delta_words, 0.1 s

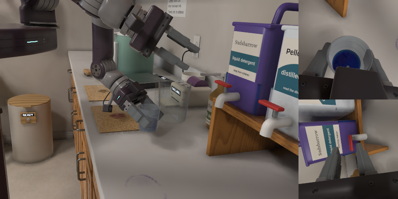R 89 83 590, 87 49 -1, -48 85 -22, 32. L 25 294 752, 72 56 -42, -51 1 -86, 68. Camera 369, 2 30 95, 100 -5 0

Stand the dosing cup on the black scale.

R left 1 up 1 tipaway 0 L left 24 up 3 away 47 ccw 5 tipright 1 close 6
